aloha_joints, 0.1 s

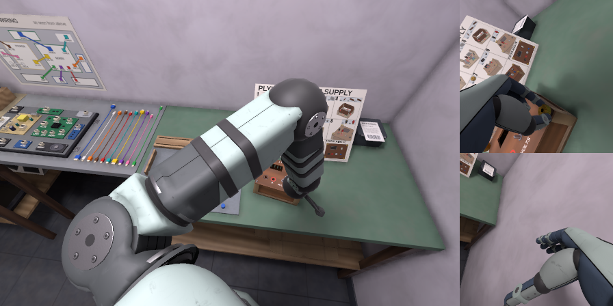R joints 166 -1 -85 100 -79 -37 -11, 332 -455 549, 0 0 -100, 100 0 0, 81, tips 13 -10 103, 18 89 104, 3 90 105, -11 90 102. L joints 112 -11 13 100 20 26 18, 531 114 97, 2 2 -100, -100 -7 -2, 4, tips 12 -27 104, 14 -52 106, 6 -37 61, -8 -35 55. Torso joints 838. Base. Head 43 52. Camera 109 50 764, 45 42 -79, 69 -73 0
[1.951, -0.183, 0.221, 1.754, 0.352, 0.447, 0.315, 0.06, 0.012, -0.027, 0.104, 0.014, -0.052, 0.106, 0.006, -0.037, 0.061, -0.008, -0.035, 0.055, 2.891, -0.023, -1.489, 1.745, -1.373, -0.650, -0.188, 1.00, 0.013, -0.010, 0.103, 0.018, 0.089, 0.104, 0.003, 0.090, 0.105, -0.011, 0.090, 0.102, 0.838, 0.000, 0.000, 0.000, 0.757, 0.906]

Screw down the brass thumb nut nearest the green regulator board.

[1.951, -0.183, 0.220, 1.755, 0.351, 0.447, 0.315, 0.00, 0.010, -0.040, 0.101, 0.017, -0.040, 0.102, 0.006, -0.037, 0.061, -0.008, -0.035, 0.054, 2.891, -0.024, -1.489, 1.745, -1.373, -0.650, -0.188, 1.00, 0.013, -0.010, 0.103, 0.018, 0.089, 0.104, 0.003, 0.090, 0.105, -0.011, 0.090, 0.102, 0.838, 0.000, 0.000, 0.000, 0.756, 0.906]
